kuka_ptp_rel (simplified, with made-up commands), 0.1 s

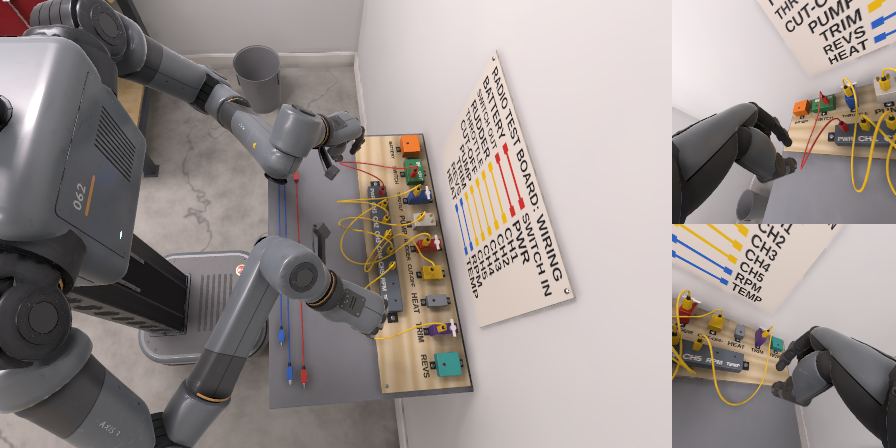R joints 16 39 -37 129 -1 -101 72, 513 -194 148, 11 -7 -99, 90 -43 13, 7, tips 17 29 124, 25 63 125, 6 44 75, -13 40 67. L joints 20 26 -41 121 -11 -114 76, 506 167 141, 6 10 -99, -78 -61 -11, 7, tips 17 -29 124, 25 -63 125, 6 -44 74, -13 -40 67. Torso joints 715. Base. Camera 418 -299 850, 7 38 -92, 100 -7 5

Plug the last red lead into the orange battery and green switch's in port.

R: PTP_REL {A1 -1.36, A2 2.10, A3 -1.85, A4 1.43, A5 -2.16, A6 -0.88, A7 -0.99}
R: GRIP(7.3)
L: PTP_REL {A1 -2.61, A2 -1.88, A3 -0.52, A4 0.27, A5 -5.08, A6 0.11, A7 -5.68}
L: GRIP(7.7)
